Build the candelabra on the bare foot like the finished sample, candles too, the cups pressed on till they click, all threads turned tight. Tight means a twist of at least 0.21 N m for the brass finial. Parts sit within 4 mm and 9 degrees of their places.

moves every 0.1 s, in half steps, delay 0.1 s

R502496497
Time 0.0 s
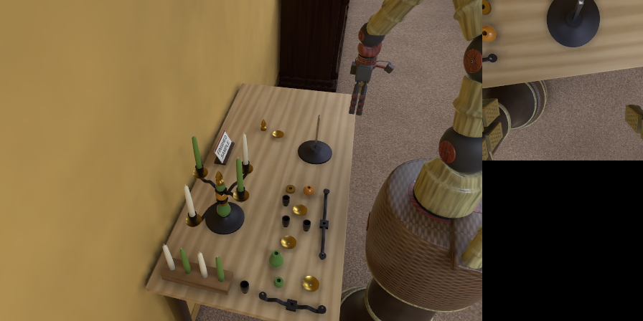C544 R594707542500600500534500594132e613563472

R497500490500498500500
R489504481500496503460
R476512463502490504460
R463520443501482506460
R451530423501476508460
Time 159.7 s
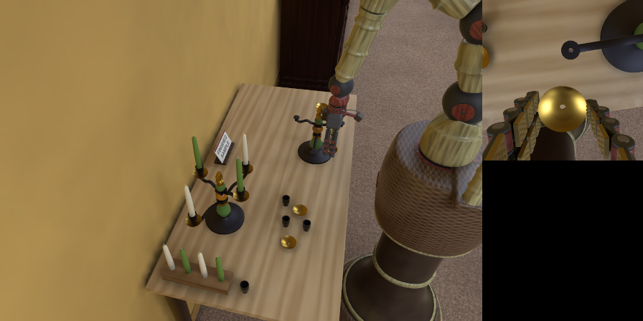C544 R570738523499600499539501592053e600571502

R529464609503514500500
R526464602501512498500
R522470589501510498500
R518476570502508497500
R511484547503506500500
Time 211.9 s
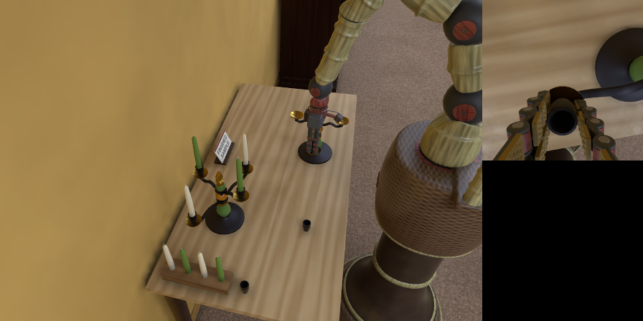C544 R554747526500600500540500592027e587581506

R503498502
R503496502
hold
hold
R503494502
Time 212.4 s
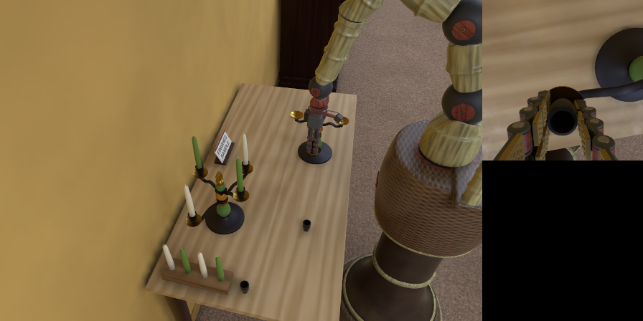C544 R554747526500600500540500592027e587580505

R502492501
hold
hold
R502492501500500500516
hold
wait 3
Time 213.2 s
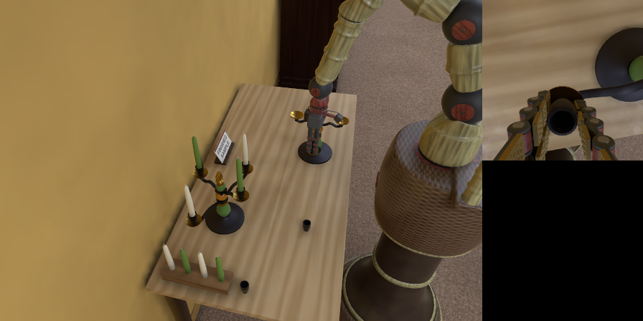C544 R554746526500600500540500592029e588580505

hold
hold
hold
R503490500
R504478498
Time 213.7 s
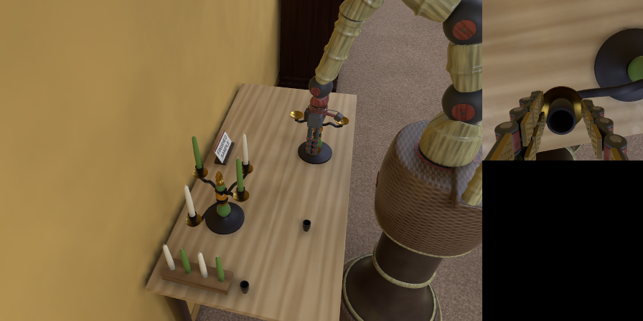C544 R554746527500600500540500592043e588580505

R502456497
R499434494
R492424484500498500503
R483432464500496500500
R469456440500494500500
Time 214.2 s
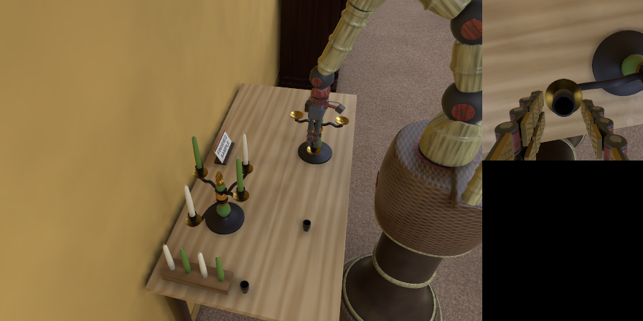C544 R553732524500600500539500592043e595569497

R456486420498492499500
R446510410498490499500e452510460
R447524405500490500500
R449528404499490502500
R451532403499490502500
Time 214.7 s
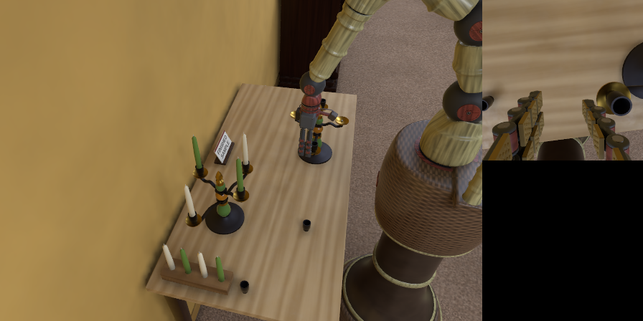C544 R541732503501600501532499595046e586571485

R450530405499490502500
R452532406499490502500
R449532406496490502500
R449532406496490502500
R449532406498490503500
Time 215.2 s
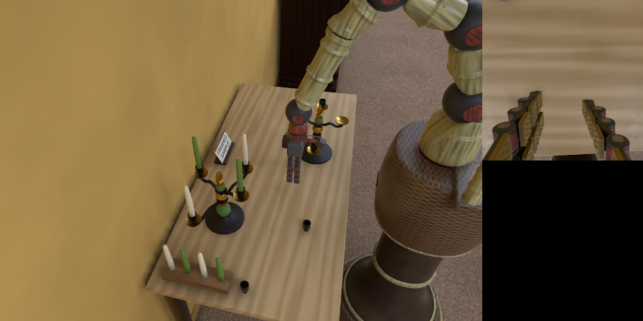C544 R527741475501600501522499597046e574579472

R452532406499490502500
R452532406499490502500
R449530406497490500500
R449530406496490502500
R449532406498490503500
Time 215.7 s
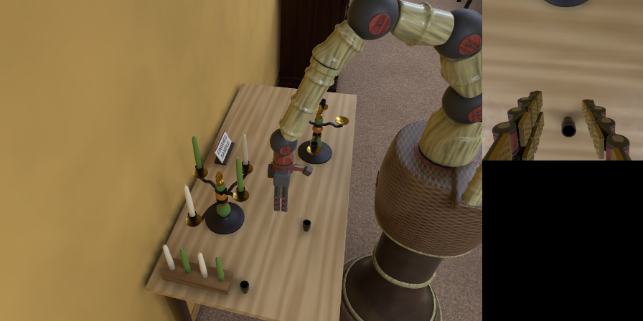C544 R514750450501600501514499599046e565589457

R450532408499490502500
R449532406499490502500
R447530405499490502500
R450532408499490502500
R450530408497490500500
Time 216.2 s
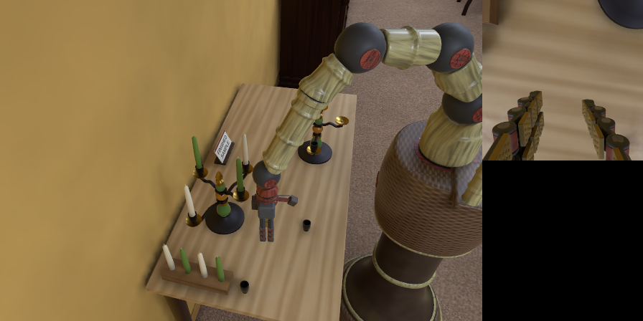C544 R502758428501600501506499600046e557602441

R450530408496490502500
R449528409498490503500
R453528415499490502500
R460524425499492502500
R469522440499494502500
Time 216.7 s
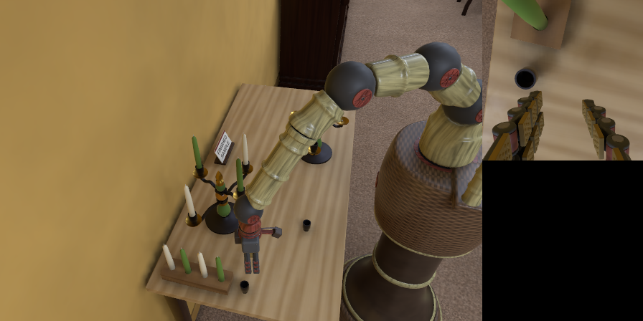C544 R489766404501600501497499600046e552618428

R478514457498496503500
R489508476
R496502489499498502500
hold
hold
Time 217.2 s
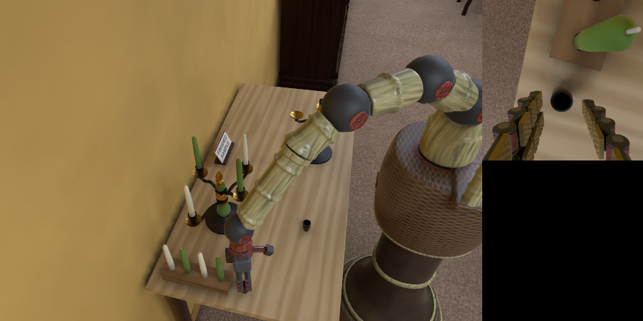C544 R485770395500600500494500600046e551624425

R502496501
hold
R502500501
R502506501
R504516501
R504528501
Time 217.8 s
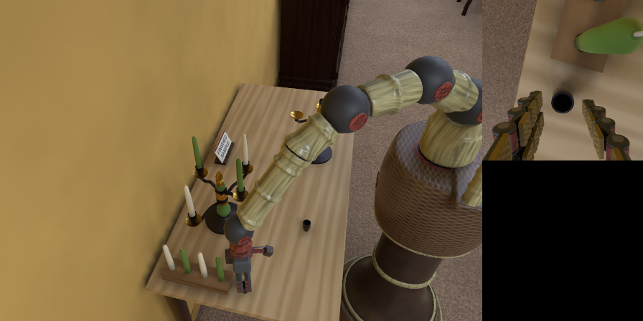C544 R484772395500600500494500600046e551625425

R504534501
R502532501
R502522501499500502460
R502510501499500502460
R504502501500500500460
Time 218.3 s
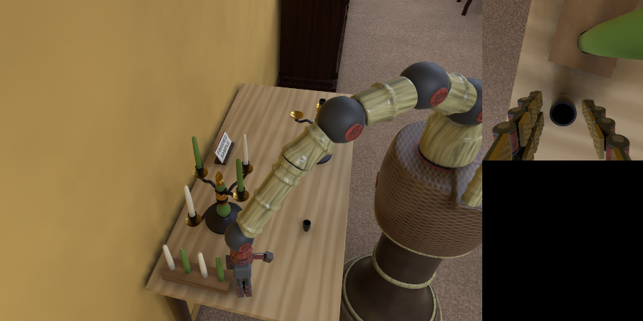C544 R484780395500600500494500600046e549632424

R504498501
hold
R503496502499500502460
hold
hold
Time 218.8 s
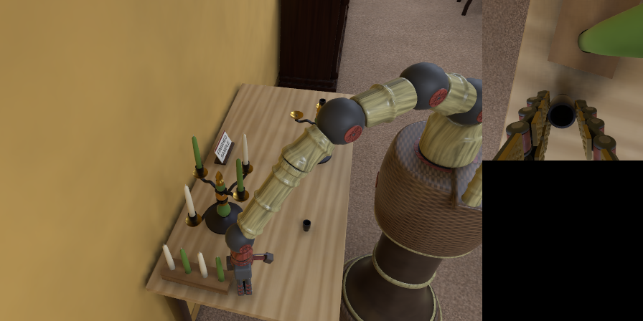C544 R485780395500600500494500600028e549632424

hold
R503484502
R505470507
R513454523500502500500
R527448544501506498500
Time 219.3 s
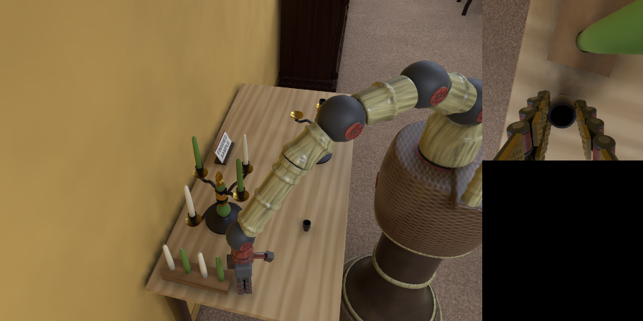C544 R485776397499600500494500600028e550627426

R540448569500508500500
R549454587500508500500
R553462598500510497500
R553466600501510498500
R552466602501510498500
